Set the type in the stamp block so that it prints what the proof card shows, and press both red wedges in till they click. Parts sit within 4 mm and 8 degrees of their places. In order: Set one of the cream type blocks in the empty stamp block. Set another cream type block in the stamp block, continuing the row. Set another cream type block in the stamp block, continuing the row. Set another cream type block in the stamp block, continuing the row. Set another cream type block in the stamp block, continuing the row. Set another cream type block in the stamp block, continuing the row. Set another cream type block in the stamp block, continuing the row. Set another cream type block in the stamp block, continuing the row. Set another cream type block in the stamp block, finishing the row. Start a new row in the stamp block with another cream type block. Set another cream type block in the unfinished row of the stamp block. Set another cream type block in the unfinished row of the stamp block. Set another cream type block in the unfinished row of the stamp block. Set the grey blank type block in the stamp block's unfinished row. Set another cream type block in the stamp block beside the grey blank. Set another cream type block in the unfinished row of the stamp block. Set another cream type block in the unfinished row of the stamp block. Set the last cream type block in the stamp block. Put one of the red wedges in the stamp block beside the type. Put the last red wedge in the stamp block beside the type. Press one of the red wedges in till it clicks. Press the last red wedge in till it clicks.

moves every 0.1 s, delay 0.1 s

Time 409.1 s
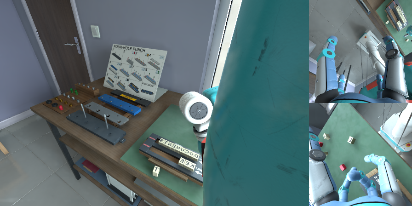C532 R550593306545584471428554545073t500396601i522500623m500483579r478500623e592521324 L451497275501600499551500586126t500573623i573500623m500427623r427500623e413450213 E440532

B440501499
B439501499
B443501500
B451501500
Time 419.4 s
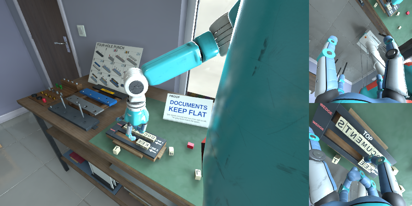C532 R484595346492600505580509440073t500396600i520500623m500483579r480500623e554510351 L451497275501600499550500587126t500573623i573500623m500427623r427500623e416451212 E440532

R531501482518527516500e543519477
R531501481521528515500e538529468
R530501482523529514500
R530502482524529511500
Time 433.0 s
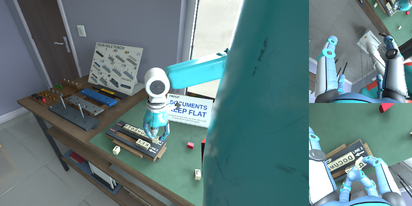C532 R499594344498600499482498402073t500396600i516500624m500483579r484500625e569517344 L451497275501600500550500587126t500573623i573500623m500427623r427500623e416451212 E440532

R473499507500446501500
R474499506500448501500e472497507
R478500505500454500500e475499505
R482501504500462500500
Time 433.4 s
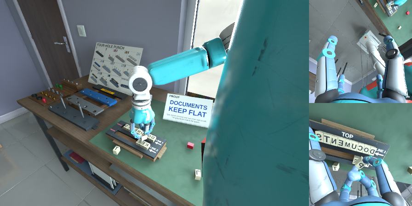C532 R487594346498600499557500418073t500396600i516500624m500483579r484500625e556515349 L451497275501600499550500587126t500573623i573500623m500427623r427500623e416451212 E440532

R488501503500475500500
R494500501500487501500
hold
R501499500501499500500
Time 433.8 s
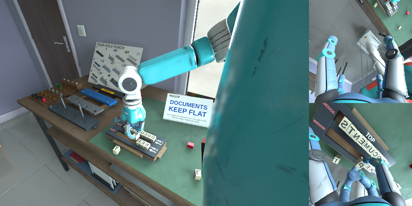C532 R481594348499600498585500447073t500396600i516500624m500483579r484500625e550514350 L451497275501600499550500587126t500573623i573500623m500427623r427500623e416451212 E440532

hold
R500498500500500500500
hold
hold
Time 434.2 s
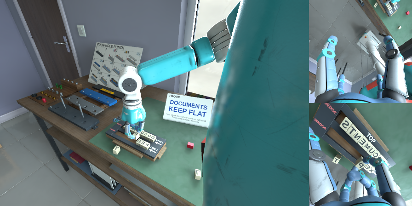C532 R481594348499600499585501448073t500396600i516500624m500483579r484500625e550514350 L451497275501600499550500587126t500573623i573500623m500427623r427500623e416451212 E440532

R501503500
R500507500
R500508498
R499506497
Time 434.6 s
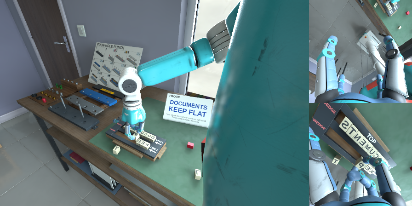C532 R481596348499600499585501448073t500396600i516500624m500483579r484500625e549515349 L451497275501600499550500587126t500573623i573500623m500427623r427500623e416451212 E440532

R499505496
R500505497
R501506498
R502506499
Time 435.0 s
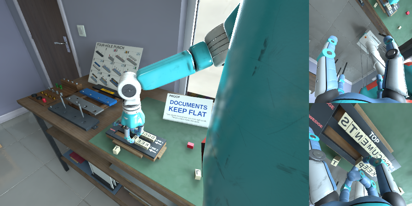C532 R481599347499600499585501448073t500396600i516500624m500483579r484500624e548516348 L451497275501600499550500587126t500573623i573500623m500427623r427500623e416451212 E440532

R502503499
hold
hold
hold
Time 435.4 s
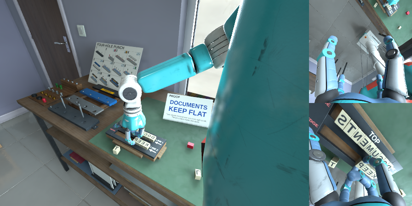C532 R481601347499600499585501448073t500396600i516500624m500483579r484500624e548517348 L451497275501600499550500587126t500573623i573500623m500427623r427500623e416451212 E440532

Ri504500500r496500500
hold
hold
Ri503500500r497500500
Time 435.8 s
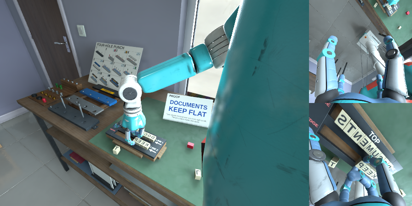C532 R481601347499600499585501448073t500396600i518500624m500483579r482500624e548517348 L451497275501600499550500587126t500573623i573500623m500427623r427500623e416451212 E440532

hold
Ri502500499r499500499
Rr499500499
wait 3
R501495500500501500500
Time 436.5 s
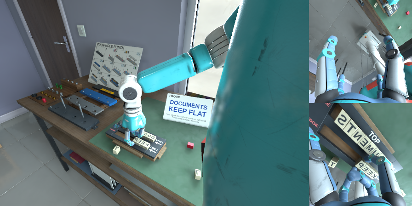C532 R481601347499600499585501448073t500396600i521500623m500483579r479500623e548517348 L451497275501600499550500587126t500573623i573500623m500427623r427500623e416451212 E440532

R502491500500502500500
R506488499500507500500
R512487499500514500500
R519487500500522500500
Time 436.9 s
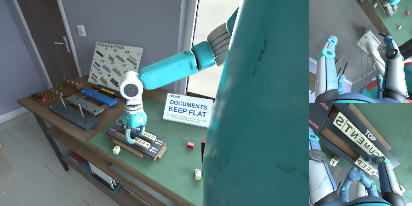C532 R483597347499600499581500441073t500396600i521500623m500483579r479500623e550516349 L451497275501600499550500587126t500573623i573500623m500427623r427500623e416451212 E440532

R525488500500529500500
R532491499500536500500
R536493499500542500500e537496493
R540494499500548500500e540496490
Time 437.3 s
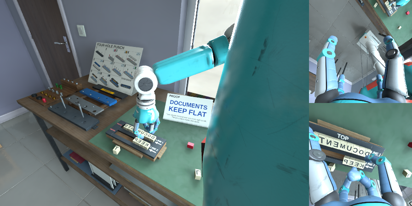C532 R494593347498600499546500411073t500396600i522500623m500483579r479500623e561513349 L451497275501600499550500587126t500573623i573500623m500427623r427500623e416451212 E440532

R544496499500552500500e542494488
R546497499500554500500e542493486
R546498498500555500500e542492483
R546499498500556500500e540493480
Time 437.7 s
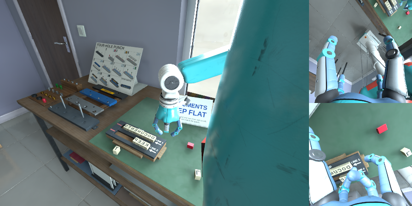C532 R513592347498600499471499404073t500396600i522500623m500483579r479500623e579511344 L451498275501600499550500587126t500573623i573500623m500427623r427500623e416451212 E440532

R546500499500556500500e539493477
R546500499500556500500e538494474
R546501498500556500500e536496470
R545502498500556500500e534499466
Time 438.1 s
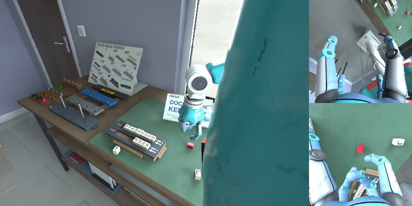C532 R533593347497600501410498457073t500396600i522500623m500483579r479500623e596507334 L451498275501600499550500587126t500573623i573500623m500427623r427500623e416451212 E440532

R545502499500556500500e531501462
R546502499500556500500e528503459
R546502499500555500500e524504457
R545502499500555500500
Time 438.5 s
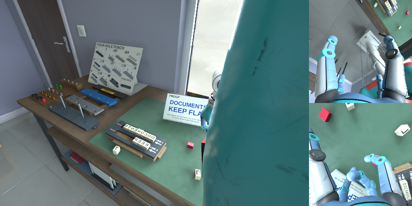C532 R553594347498600502407497538073t500396600i522500623m500483579r479500623e610507318 L451497275501600499550500587126t500573623i573500623m500427623r427500623e416451212 E440532

R545502499500555499500
R545503499500556499500
R545503499500555500500
R544503500500554500500
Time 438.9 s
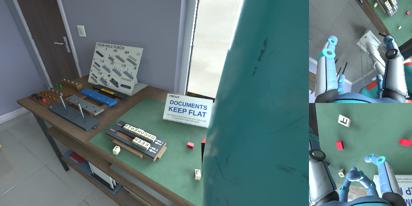C532 R573595347499600502465498594073t500396600i522500623m500483579r479500623e617509300 L451497275501600499550500587126t500573623i573500623m500427623r427500623e416451212 E440532

R543503500500553500500
R540502500500550500500
R537502500500545500500
R532502500500539500500
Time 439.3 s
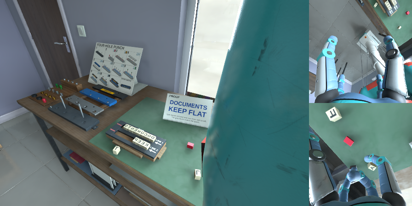C532 R592596347500600502540498592073t500396600i522500623m500483579r479500623e618513286 L451497275501600499550500587126t500573623i573500623m500427623r427500623e416451212 E440532

R527502500500533499500
R520502500500525499500
R514501500501517500500
R507500500501509500500
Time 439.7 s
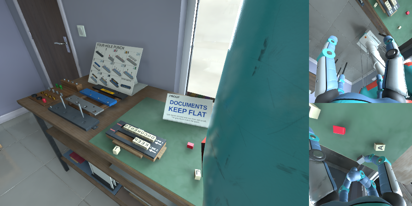C532 R603598346500600502576499565073t500396600i522500623m500483579r479500623e616516281 L451497275501600499550500587126t500573623i573500623m500427623r427500623e416451212 E440532

R503500500500503500500
hold
R500499500500500500500
hold
R500499500
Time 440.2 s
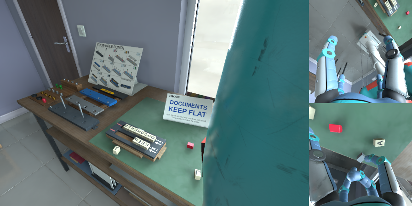C532 R604598346500600502579499561073t500396600i522500623m500483579r479500623e616517280 L451497275501600499550500587126t500573623i573500623m500427623r427500623e416451212 E440532

R500500500
R500503500
R500508500500499500500
R500512500
R500514500500499500500
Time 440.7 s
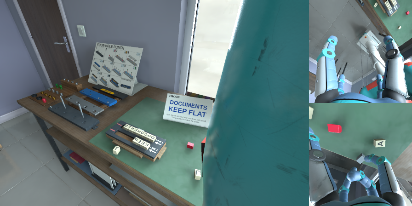C532 R604600346500600502579498561073t500396600i522500623m500483579r479500623e615518280 L451497275501600500550500587126t500573623i573500623m500427623r427500623e416451212 E440532

R501511500
R501507500
R500503500
hold
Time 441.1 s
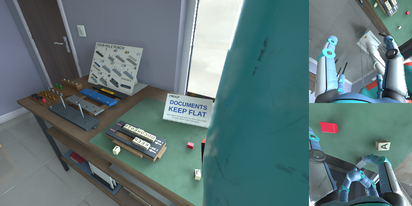C532 R604605346500600502578499562073t500396600i522500623m500483579r479500623e613520281 L451497275501600499550500587126t500573623i573500623m500427623r427500623e416451212 E440532

hold
hold
Ri496500501r504500501
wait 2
Ri495500499r505500499
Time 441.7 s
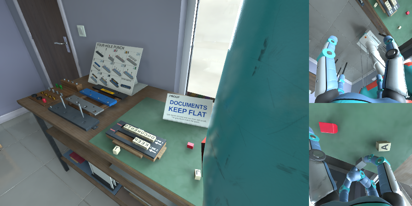C532 R604605346500600502578499562073t500396600i520500624m500483579r480500624e613520281 L451497275501600499550500587126t500573623i573500623m500427623r427500623e416451212 E440532

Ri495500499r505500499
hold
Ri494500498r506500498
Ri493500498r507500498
